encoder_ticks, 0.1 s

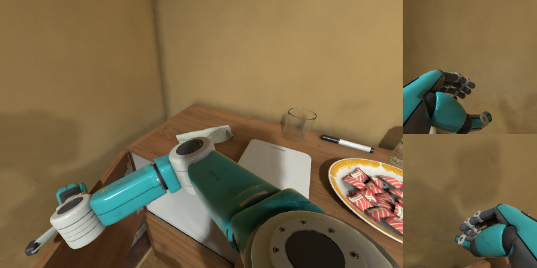R joints 80 41 -91 99 6 -71 97, 484 -141 779, 46 -9 -89, 85 -26 46, 4, tips 10 24 82, 14 38 83, 3 38 83, -8 38 80, -19 40 72. L joints -18 9 19 132 32 -25 37, 339 210 791, 76 -44 -47, -64 -63 -44, 34, tips 10 -9 82, 14 -53 83, 2 -53 83, -8 -54 80, -18 -55 72. Torso joints 224. Head -60 33. Camera 107 -77 1133, 42 -73 -55, -87 -50 0
2953,2512,1009,3170,2118,1241,3150,4,10,24,82,14,38,83,3,38,83,-8,38,80,-19,40,72,1846,2156,2266,3555,2411,1760,2466,34,10,-9,82,14,-53,83,2,-53,83,-8,-54,80,-18,-55,72,224,1366,2424

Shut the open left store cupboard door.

2925,2528,1017,3264,2097,1114,3197,4,10,23,82,14,37,83,3,38,83,-8,38,80,-19,40,72,1845,2156,2265,3554,2411,1761,2465,35,10,-9,82,14,-53,83,2,-53,83,-8,-53,80,-18,-55,72,224,1366,2424
